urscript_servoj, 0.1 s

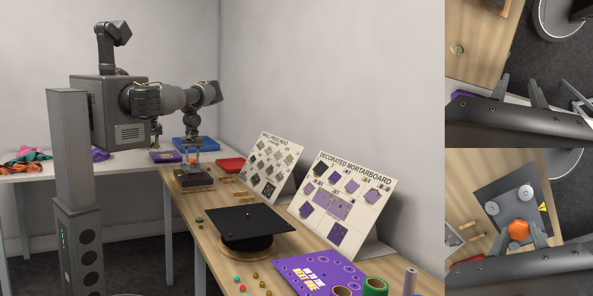R joints 93 -10 -110 77 -71 7 120, 496 52 142, 0 0 -100, -85 53 0, 42. L joints 106 48 -123 124 -67 -3 -122, 421 329 167, 0 0 -100, -97 25 0, 40. Torso joints 824. Base. Camera -513 -1321 611, 64 73 -23, 75 -66 1
servoj([1.6242, -0.1764, -1.9150, 1.3482, -1.2374, 0.1244, 2.1007]) # right
rq_move(158) # right
servoj([1.8428, 0.8456, -2.1457, 2.1711, -1.1632, -0.0553, -2.1277]) # left
rq_move(162) # left
set_torso([0.824])
set_base([0.000, 0.000, 0.0000])

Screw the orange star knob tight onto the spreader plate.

servoj([1.6277, -0.1816, -1.9295, 1.3446, -1.2250, 0.1331, 2.4437]) # right
rq_move(178) # right
servoj([1.8425, 0.8454, -2.1458, 2.1685, -1.1631, -0.0537, -2.1300]) # left
set_base([0.000, 0.000, 0.0006])
